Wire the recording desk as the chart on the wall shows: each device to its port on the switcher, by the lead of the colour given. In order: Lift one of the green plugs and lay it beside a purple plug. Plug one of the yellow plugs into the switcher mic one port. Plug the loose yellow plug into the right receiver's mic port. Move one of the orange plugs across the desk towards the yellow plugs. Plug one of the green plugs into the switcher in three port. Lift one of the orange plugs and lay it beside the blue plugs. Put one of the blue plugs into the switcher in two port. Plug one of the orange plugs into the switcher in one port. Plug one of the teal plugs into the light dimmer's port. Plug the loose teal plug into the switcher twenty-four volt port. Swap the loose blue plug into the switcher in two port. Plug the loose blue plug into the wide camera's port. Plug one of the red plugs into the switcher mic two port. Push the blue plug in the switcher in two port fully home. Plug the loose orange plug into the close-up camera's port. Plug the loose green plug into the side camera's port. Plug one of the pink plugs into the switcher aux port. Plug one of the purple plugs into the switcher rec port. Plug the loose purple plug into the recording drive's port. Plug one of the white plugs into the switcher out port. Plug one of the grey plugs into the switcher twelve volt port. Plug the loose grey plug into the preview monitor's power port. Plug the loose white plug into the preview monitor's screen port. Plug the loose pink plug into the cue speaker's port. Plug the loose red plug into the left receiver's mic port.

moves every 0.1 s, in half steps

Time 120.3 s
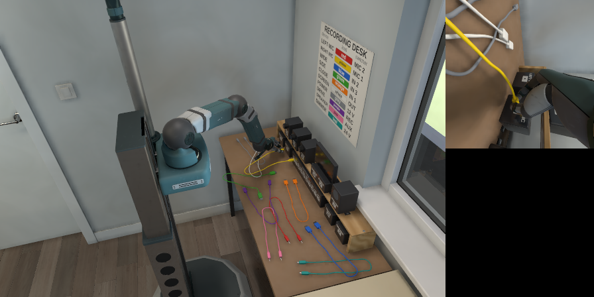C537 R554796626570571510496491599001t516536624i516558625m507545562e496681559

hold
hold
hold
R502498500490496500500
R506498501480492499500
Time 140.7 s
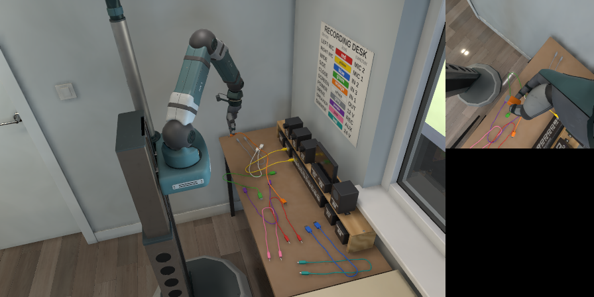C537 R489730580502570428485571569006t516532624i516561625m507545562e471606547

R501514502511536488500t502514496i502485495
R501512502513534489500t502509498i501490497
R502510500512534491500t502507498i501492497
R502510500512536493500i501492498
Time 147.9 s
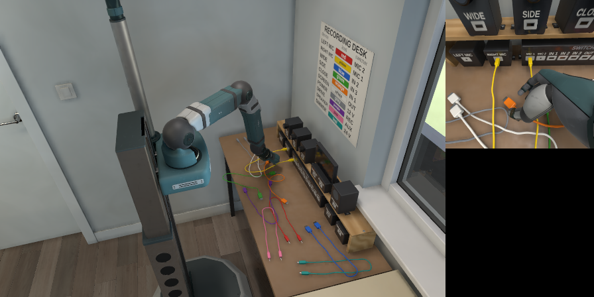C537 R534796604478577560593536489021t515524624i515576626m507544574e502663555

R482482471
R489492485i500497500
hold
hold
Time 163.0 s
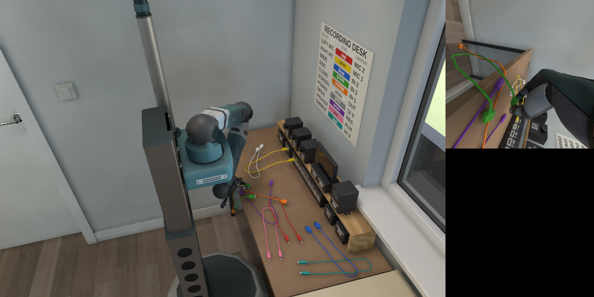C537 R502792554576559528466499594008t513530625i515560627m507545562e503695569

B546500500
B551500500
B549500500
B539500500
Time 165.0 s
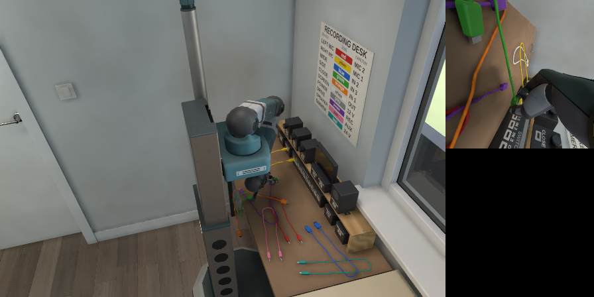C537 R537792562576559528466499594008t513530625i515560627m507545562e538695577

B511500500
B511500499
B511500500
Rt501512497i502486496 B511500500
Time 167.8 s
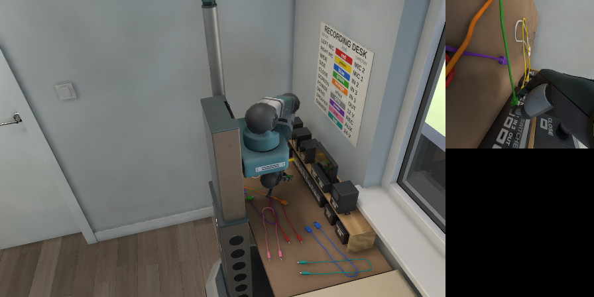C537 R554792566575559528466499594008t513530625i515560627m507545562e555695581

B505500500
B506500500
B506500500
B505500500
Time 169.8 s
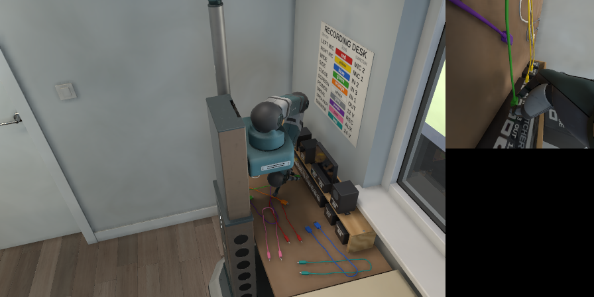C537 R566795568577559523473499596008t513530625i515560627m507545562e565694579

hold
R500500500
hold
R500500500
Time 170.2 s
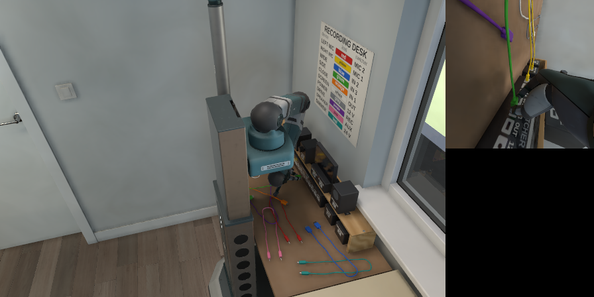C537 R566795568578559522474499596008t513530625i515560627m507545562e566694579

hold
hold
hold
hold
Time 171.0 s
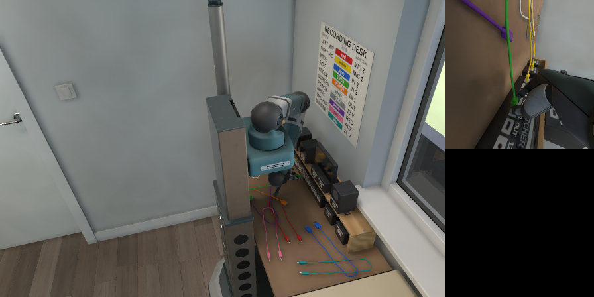C537 R567795568578559522474499596008t513530625i515560627m507545562e566694579

R504500499500502500500
R508498500500504502500
R510498500500504502500
R510498500500504502500
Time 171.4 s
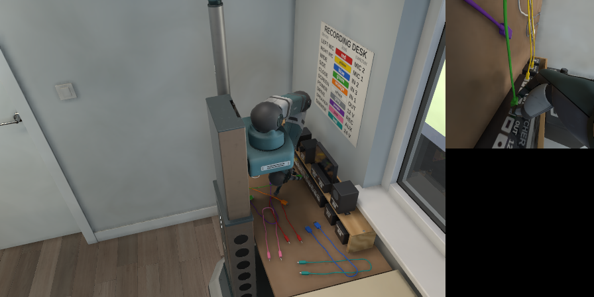C537 R568795568577560520475499597008t513530625i515560627m507545562e567693579

R510500502
R510500502500502500500
R510500502t501513496i502485495
R511500505500502500500t501515496i503483494
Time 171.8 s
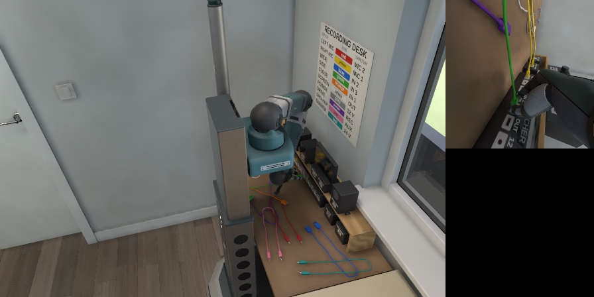C537 R569795568578560519477499597007t514530625i515560627m507545562e569692578

Rt500517495i503481493
Rt500518495i504479493
Rt500519494i504477491
Rt500521493i504476490
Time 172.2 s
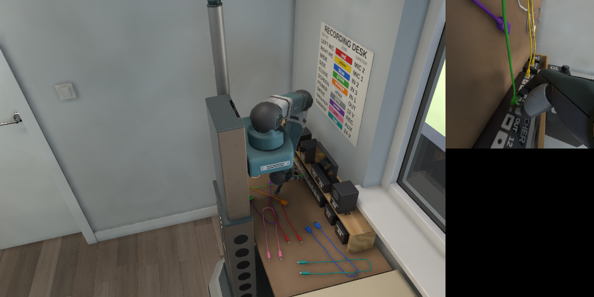C537 R569795568578561518478499598006t515532625i516560627m507545562e569691578

hold
hold
hold
hold
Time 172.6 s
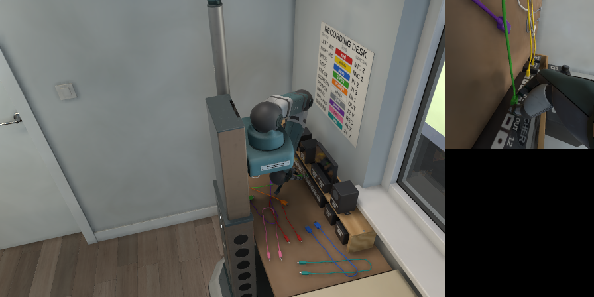C537 R570795568578561518478499598006t515532625i517560627m507545562e569691578

hold
R509502504502502499500
R511502505
R511502507t502521493i502476491
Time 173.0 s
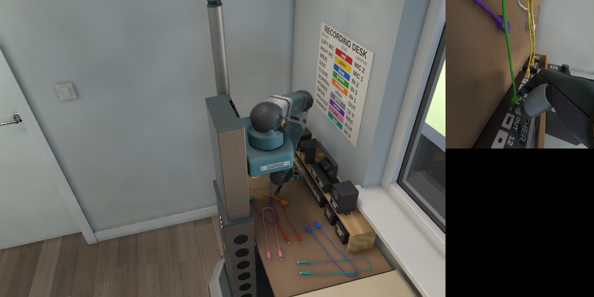C537 R570795568578560518479499598006t515533624i517561627m507545562e569692578

hold
hold
hold
hold
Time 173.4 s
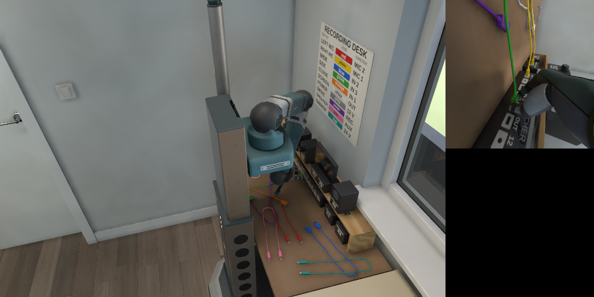C537 R570795568578560518479499598005t517534624i515562627m507545562e569691578

Rt499518494
hold
hold
R503504503500500500500
R498504501500498500500
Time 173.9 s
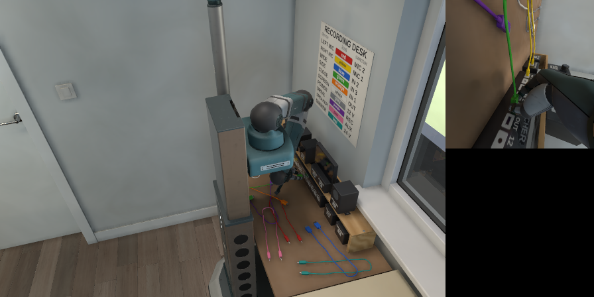C537 R570795568578560518478499598005t517534624i515562627m507545562e569691578

R494502501
R492500500500496500500
R488500497t500517495i504477492
R487500495500496500500t500512497i503483495
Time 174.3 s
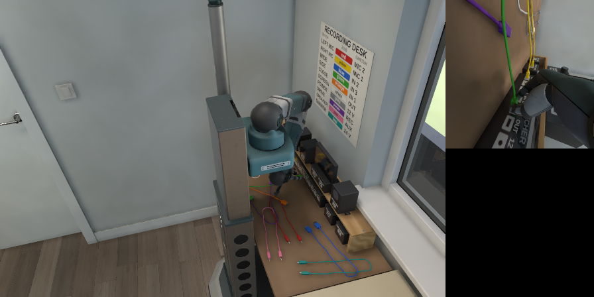C537 R568795568577560520476499597007t514532625i518560627m507545562e568692578

Rt500511497i501486496
Rt502512497
hold
Rt503513497
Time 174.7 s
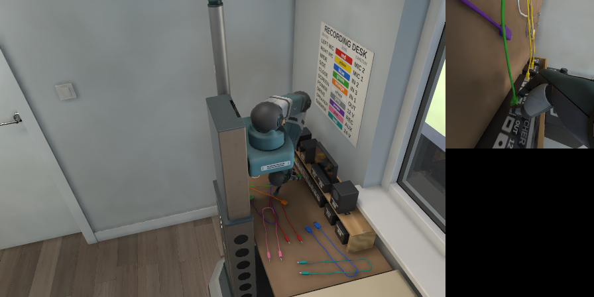C537 R567795568577560520475499597007t514531625i516560627m507545562e567693579

hold
R500500500
hold
hold
R503500503
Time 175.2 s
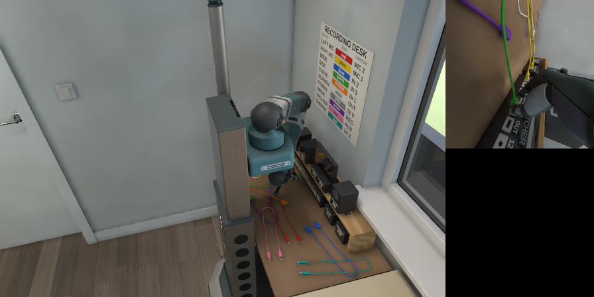C537 R567795568577560520475499597007t514531625i515560627m507545562e567693579

R509500506500500498500
R511500507500502498500
R511500505
R510500502500502500500
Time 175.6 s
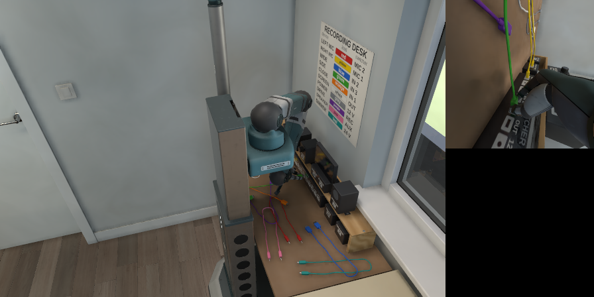C537 R569795569578560520476499597007t515531625i515560627m507545562e568692578

R510500502500502500500
R507500504500502500500t503515495i502485495
R505500503t503517494i503483494
Rt502519494i503482494
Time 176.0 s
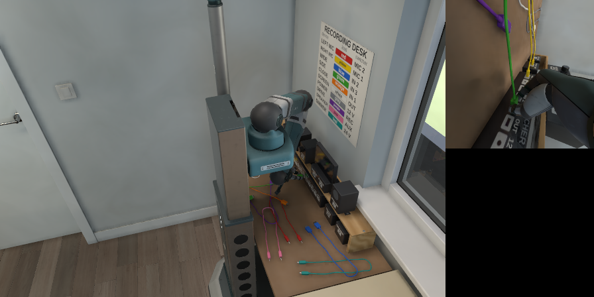C537 R570795569578560519477499597007t516531625i516560627m507545562e569691578

Rt502520494i504480493
Rt502522493i503478492
Ri503477491
hold
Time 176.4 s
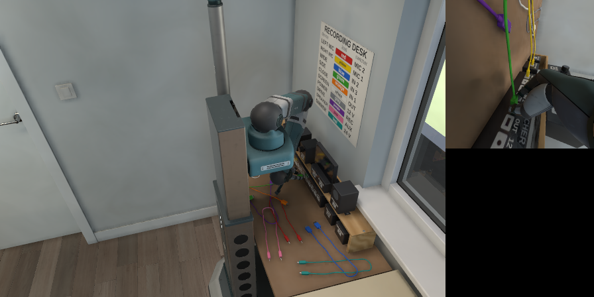C537 R570795569578560519477499597006t516532625i518560627m507545562e569691578

hold
hold
R503502503499500498500
R504500501494494490500t503530488i501470486
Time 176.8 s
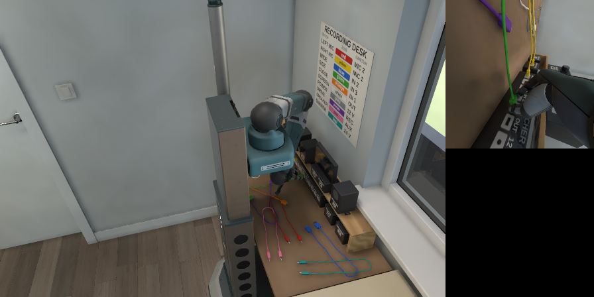C537 R570795569579559519477500597006t516531625i520560627m507545562e569692578

R506500499488488481500t503532487i501468485
R512502501483486475500t504532486
R516502502484486474500t504531487
R518502502484486474500
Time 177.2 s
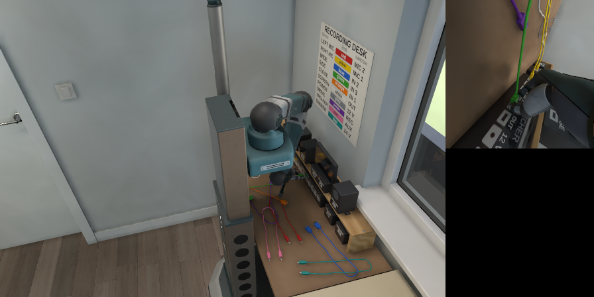C537 R571795569585547522468515593005t520534624i516562627m507545562e569692578

R520502503483488475500
R516502502489492485500t499528488i506465483
R512500503497498495500
R507500504506506508500
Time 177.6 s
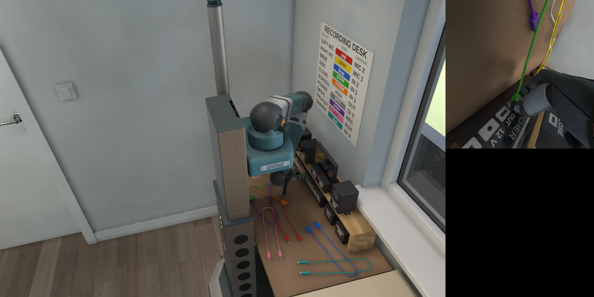C537 R572795569588542523465523591004t521536624i515563627m507545562e569693577

R501500504514514520500
R497500503519516525500
R495498503521518525500
R496498501517516525500t501529488i507466485
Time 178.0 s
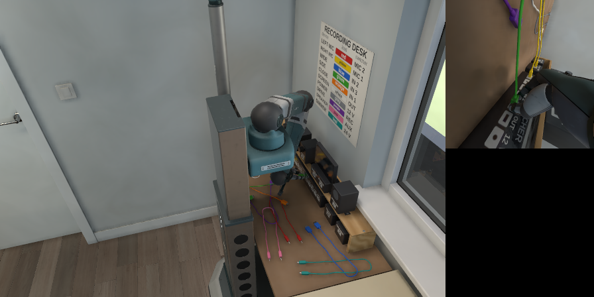C537 R572795569582554519474505596006t517533625i515561627m507545562e569692578

R498498501513514522500
R498500500509508512500
R498500500t504531487i506469486
hold
R498500500500500500500
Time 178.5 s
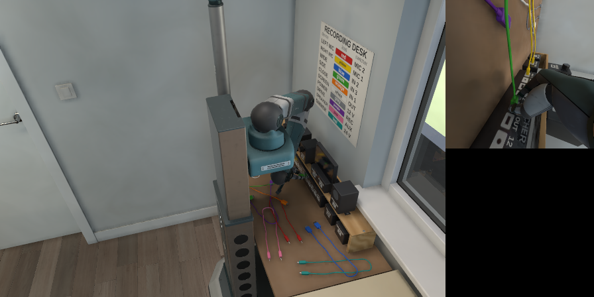C537 R572795569578559518479499598006t516532625i515560627m507545562e570691578

Rt506531487
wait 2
Rt503517495i503484495
Rt499500500i500499500
Rt500498500i500502500
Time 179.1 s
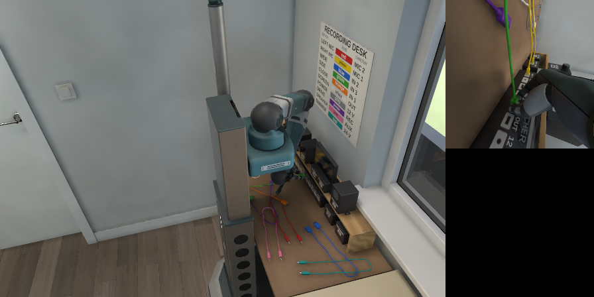C537 R571795569579559518478499598007t516531625i516561627m507545562e570691578

Rt500496500i499504500
Rt500492499i499509498m500500502
Ri500507498m500497504
Rt499499500i500503499m500499505
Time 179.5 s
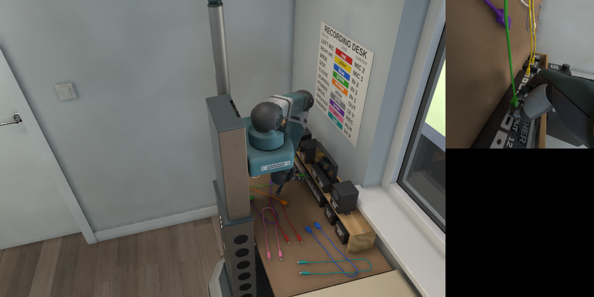C537 R571795569578559518478499598016t516525625i515567626m507545563e569691578

Rt499502500i500499500m500499508
R497494497t499503500
R489482495500498500500m500500502
R482472488t500501500i500499500m500500502
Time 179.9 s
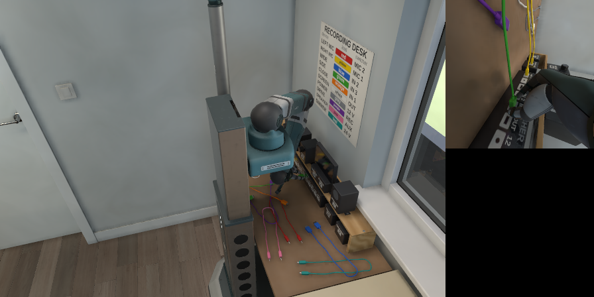C537 R570793569578559519478499597015t515526625i515568626m507543571e569690578

R479466475m500500502
R485472476500500500500
R493486488m499500502
hold
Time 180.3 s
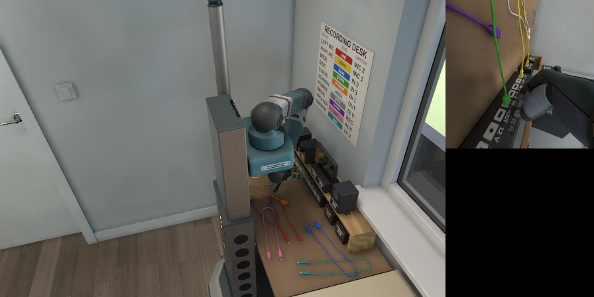C537 R567788565578560519477499597014t515527625i515567626m507543573e569689579

hold
hold
R500500498
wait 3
B497500500
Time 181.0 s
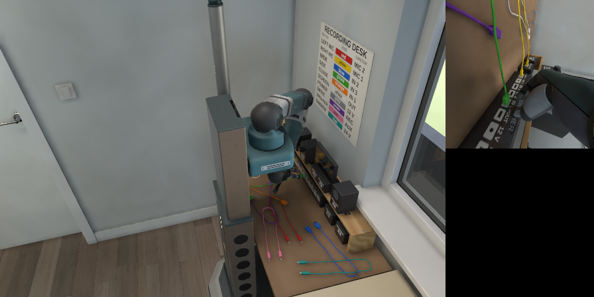C537 R567788565578560519477499597014t515527625i515567626m506543574e569690579

B490500500
B479500500
B467500499
B456500499
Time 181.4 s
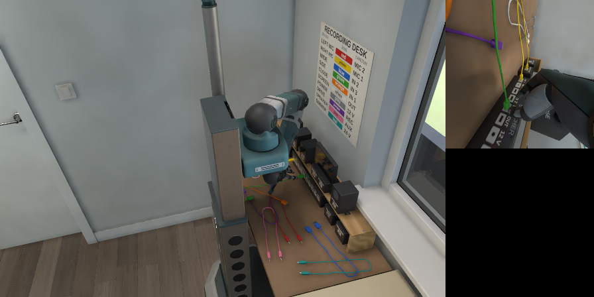C537 R559788563578560519477499597014t515527625i515567626m506543574e561690577

B447500499
B440500499
B436500498
B433500498
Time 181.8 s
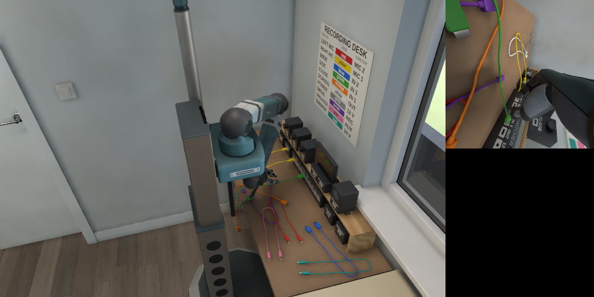C537 R536788558578560519478499597014t515527625i515567626m506543574e538690571

B432500498
B433500499
B437500499
B444500499
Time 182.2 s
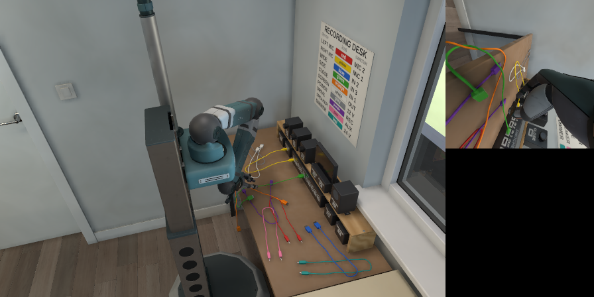C537 R508788552578559518478499598014t515527625i515567626m506543574e510690565

B451500499
B460500499
B470500499
B482500500
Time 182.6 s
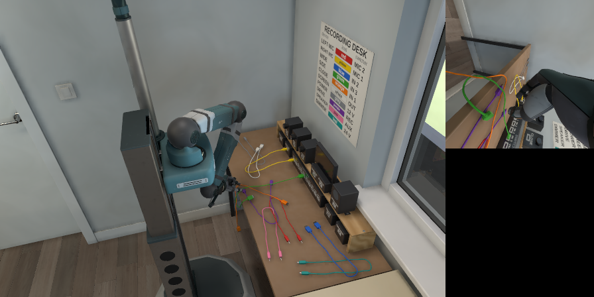C537 R491788548578559518478499598014t515527625i515567626m506543574e493690562

hold
hold
hold
hold
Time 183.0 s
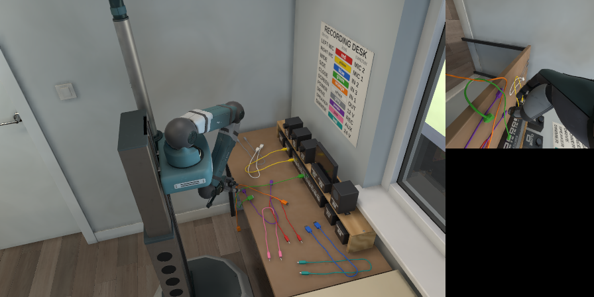C537 R490788548578560518478499598014t515527625i515567626m506543574e492690561

hold
hold
R518494500501508506500t500498500i500501500
R536486502500518510500i500502500
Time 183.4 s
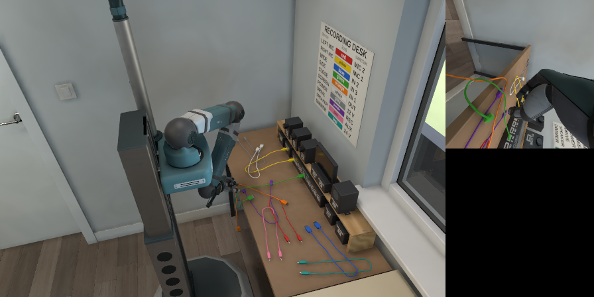C537 R491788548578561517480498598014t515526625i515568626m506543574e493688561

R553482502499524514500
R559482501500526516500
R561484502500528518500
R563488502502528519500
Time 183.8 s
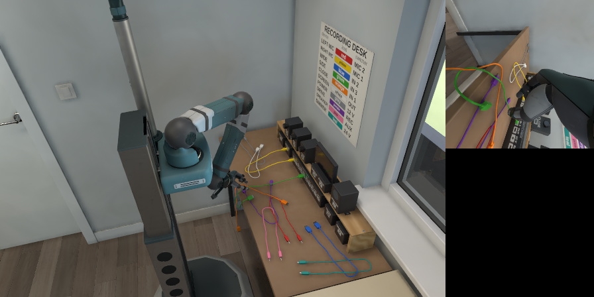C537 R502785548572569503499497600017t515525625i515569626m506543574e503675556

R564490500502526517500
R560494499503524515500
R549496499501520513500
R537498500500514510500
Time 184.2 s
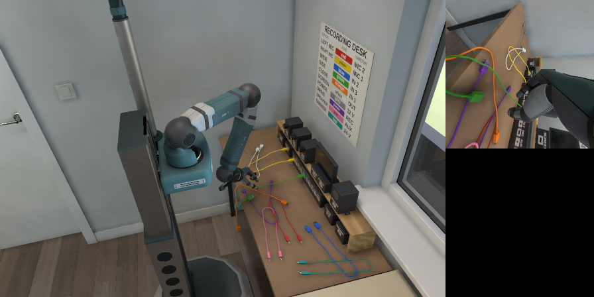C537 R514784547563577492517496599017t515525625i515569626m506543574e510663549

R518500500501508506500
R506500499
hold
hold
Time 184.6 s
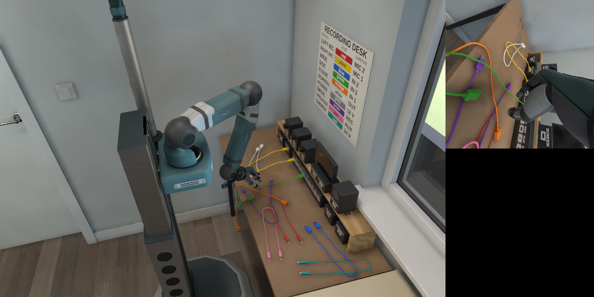C537 R516784547561579490520496598017t515525625i515569626m506543574e511661548

B504500500
B516500500
B530500500
B537500500
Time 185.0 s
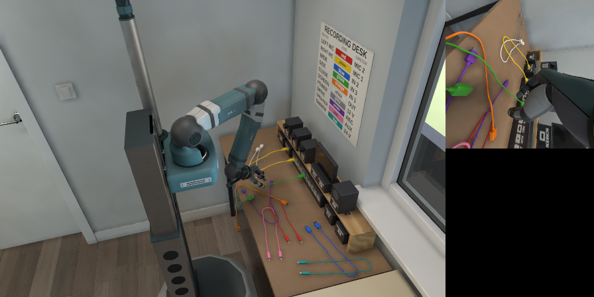C537 R524784549561579490520496598017t515525625i515569626m506543574e517661549

B532500500
B518500500
hold
hold
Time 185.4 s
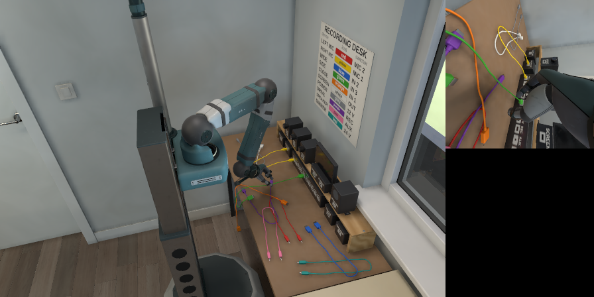C537 R531784550561579490520497598017t515525625i515569626m506543574e526661551

hold
hold
hold
hold
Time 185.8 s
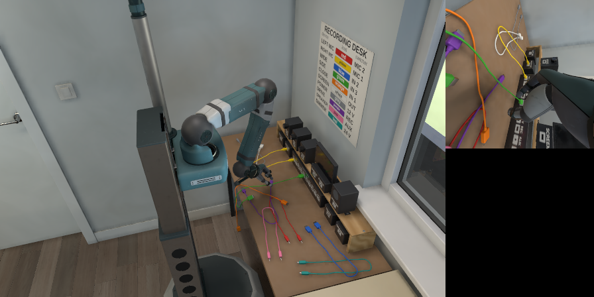C537 R531784550561579490520496598017t515525625i515569626m506543574e526661551

hold
hold
R513502497501508506500
R528504494503516513500
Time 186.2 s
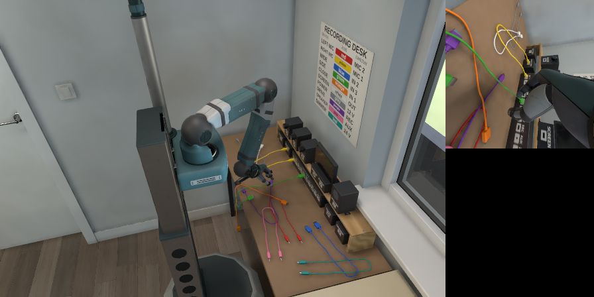C537 R533784550558581488524497597017t515525625i515569626m506543574e526660550

R539506492505520515500
R543508491504522517500
R543510491504524519500
R543512491504524519500
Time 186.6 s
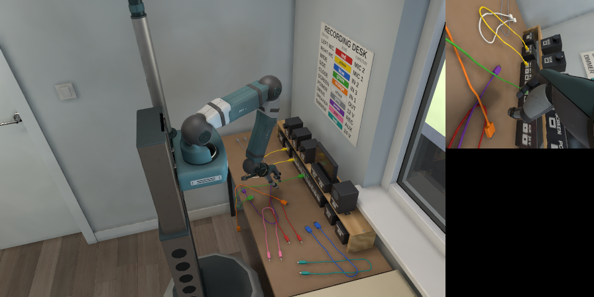C537 R541787548545588482540498591017t515525625i515569626m506543574e530655545

R539524490504522517500
R532532493503518513500
R519534496502510509500
R507528497
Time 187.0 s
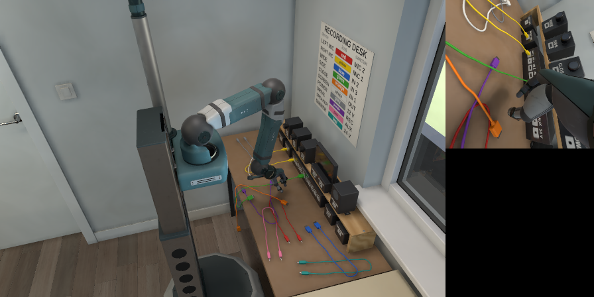C537 R546793547535591480550500587017t515525625i515569626m506543574e533657541

R500516498
R498506500500500500500
hold
R500500500
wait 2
